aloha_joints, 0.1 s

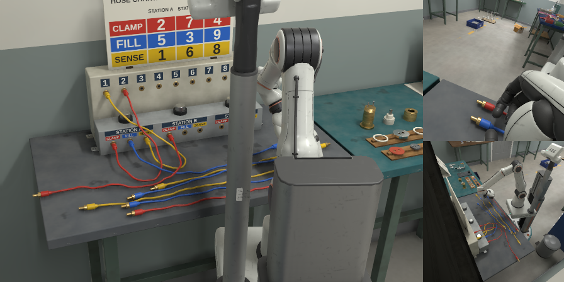R joints -2 14 115 -58 103 148, 436 -129 30, 11 -33 -94, -94 -33 0, 12, tips 24 43 154, 25 90 157, 9 62 105, -14 57 93, -31 55 84. Torso joints 451. Base. Camera -1028 272 926, 87 -5 -49, -5 -100 2
[-0.037, 0.239, 2.011, -1.016, 1.789, 2.589, 0.09, 0.024, 0.043, 0.154, 0.025, 0.090, 0.157, 0.009, 0.062, 0.105, -0.014, 0.057, 0.093, -0.031, 0.055, 0.084, 0.451, 0.000, 0.000, 0.000]

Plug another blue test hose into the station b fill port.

[-0.016, 0.248, 2.047, -1.000, 1.728, 2.624, 0.06, 0.024, 0.044, 0.154, 0.025, 0.089, 0.157, 0.009, 0.062, 0.106, -0.014, 0.057, 0.094, -0.030, 0.055, 0.084, 0.451, 0.000, 0.000, 0.000]
